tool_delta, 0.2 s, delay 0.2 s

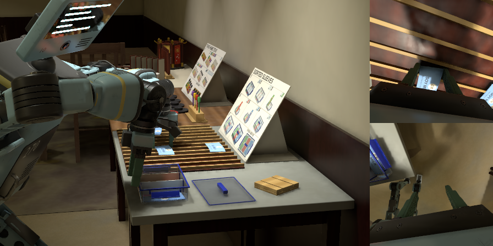R -130 489 1383, -18 98 -5, 19 -1 -98, 68. L -86 603 2044, 0 100 0, 97 0 24, 56. Base. Camera 625, 0 25 97, 100 0 0

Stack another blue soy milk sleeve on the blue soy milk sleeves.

R500500500 L492499469500500503498 B500500500
